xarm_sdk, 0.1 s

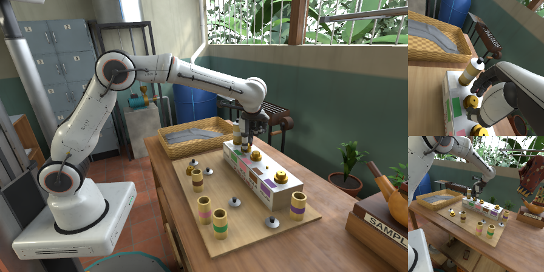R 667 282 133, -6 2 -100, 33 95 0, 39, tips 21 36 176, 34 97 178, 9 97 178, -14 57 94, -30 55 84. Base. Camera 518 -566 568, -3 91 -42, 100 0 -7
arm.set_servo_cartesian([666.6, 282.3, 133.0, 180.0, -3.9, 161.0])
arm.set_gripper_position(243)
arm.move_thumb(21.4, 36.4, 176.3)
arm.move_index(33.8, 96.6, 177.6)
arm.move_middle(9.0, 96.8, 177.8)
arm.move_ring(-14.3, 56.9, 93.7)
arm.move_little(-30.3, 55.4, 84.3)
base.move(0.0, 0.0, 0.0)

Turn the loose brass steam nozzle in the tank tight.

arm.set_servo_cartesian([666.6, 282.0, 132.4, 180.0, -4.0, 160.9])
arm.set_gripper_position(236)
arm.move_thumb(21.4, 38.4, 176.3)
arm.move_index(33.8, 95.1, 177.6)
arm.move_middle(9.0, 94.8, 177.8)
arm.move_ring(-14.3, 56.8, 93.9)
arm.move_little(-30.7, 56.3, 83.6)
base.move(-0.1, 0.2, 0.0)
